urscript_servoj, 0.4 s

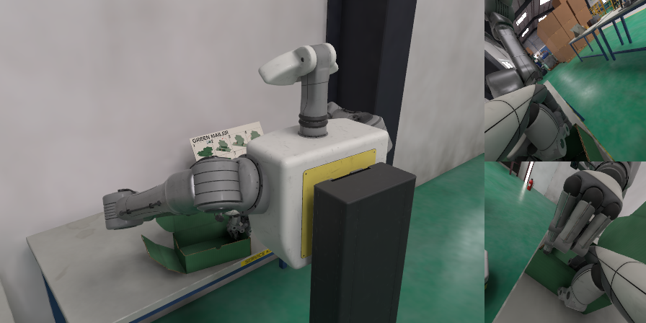R joints 73 47 -121 98 32 4 34, 549 -95 836, 1 9 -100, 13 99 9, 7, tips 17 42 131, 25 65 135, 7 65 134, -10 65 131. L joints 58 33 -84 87 -73 31 120, 481 -83 893, 2 -20 -98, 16 97 -19, 0, tips 23 -48 87, 19 -51 134, 6 -47 80, -11 -43 72. Torso joints 833. Base. Camera -629 612 1726, 79 -48 -39, -53 -84 -3
servoj([1.2745, 0.8152, -2.1091, 1.7189, 0.5583, 0.0781, 0.5932]) # right
rq_move(238) # right
set_thumb([0.017, 0.042, 0.131]) # right
set_index([0.025, 0.065, 0.135]) # right
set_middle([0.007, 0.065, 0.134]) # right
set_ring([-0.010, 0.065, 0.131]) # right
servoj([1.0140, 0.5767, -1.4640, 1.5107, -1.2771, 0.5393, 2.0979]) # left
rq_move(255) # left
set_thumb([0.023, -0.048, 0.087]) # left
set_index([0.019, -0.051, 0.134]) # left
set_middle([0.006, -0.047, 0.080]) # left
set_ring([-0.011, -0.043, 0.072]) # left
set_torso([0.833])
set_base([0.000, 0.000, 0.0000])

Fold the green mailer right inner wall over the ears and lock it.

servoj([1.2747, 0.8080, -2.1102, 1.7204, 0.5626, 0.0575, 0.6021]) # right
rq_move(255) # right
set_thumb([0.011, 0.048, 0.130]) # right
set_index([0.024, 0.060, 0.133]) # right
set_middle([0.007, 0.063, 0.133]) # right
set_ring([-0.011, 0.063, 0.130]) # right
servoj([0.9983, 0.5705, -1.4624, 1.4934, -1.2716, 0.5409, 2.0748]) # left
set_index([0.019, -0.052, 0.134]) # left
set_middle([0.007, -0.047, 0.080]) # left
set_ring([-0.011, -0.044, 0.072]) # left
set_base([0.000, 0.000, 0.0003])
